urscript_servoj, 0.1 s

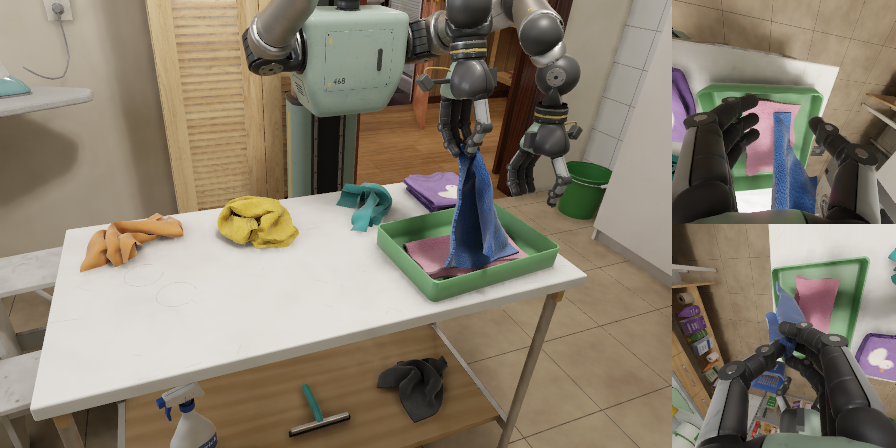R joints 129 -1 -124 57 -74 37 -35, 691 -52 1061, 27 -1 -96, -96 -2 -27, 4, tips 0 -7 143, 23 3 144, 0 15 147, -23 7 145. L joints 117 14 -124 65 -71 30 -38, 686 154 934, 12 -1 -99, 99 2 12, 58, tips 0 39 145, 23 -37 147, 0 -37 146, -23 -37 147. Torso joints 604. Base. Camera 1327 -592 1374, -78 36 -51, 40 92 3
servoj([2.2445, -0.0127, -2.1679, 0.9892, -1.2912, 0.6524, -0.6136]) # right
rq_move(248) # right
set_thumb([0.000, -0.007, 0.143]) # right
set_index([0.023, 0.003, 0.144]) # right
set_middle([0.000, 0.015, 0.147]) # right
set_ring([-0.023, 0.007, 0.145]) # right
servoj([2.0502, 0.2360, -2.1596, 1.1334, -1.2457, 0.5238, -0.6680]) # left
rq_move(138) # left
set_thumb([0.000, 0.039, 0.145]) # left
set_index([0.023, -0.037, 0.147]) # left
set_middle([0.000, -0.037, 0.146]) # left
set_ring([-0.023, -0.037, 0.147]) # left
set_torso([0.604])
set_base([0.000, 0.000, 0.0000])

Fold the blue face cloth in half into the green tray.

servoj([2.2672, -0.0150, -2.1670, 0.9788, -1.2957, 0.6544, -0.6216]) # right
rq_move(255) # right
set_thumb([0.000, 0.001, 0.139]) # right
set_index([0.023, 0.002, 0.144]) # right
set_middle([0.000, 0.005, 0.144]) # right
set_ring([-0.023, 0.004, 0.144]) # right
servoj([2.0573, 0.2510, -2.1533, 1.1564, -1.2440, 0.5103, -0.6602]) # left
rq_move(134) # left
set_thumb([0.000, 0.040, 0.145]) # left
set_index([0.023, -0.038, 0.147]) # left
set_middle([0.000, -0.038, 0.147]) # left
set_base([0.000, 0.000, -0.0001])
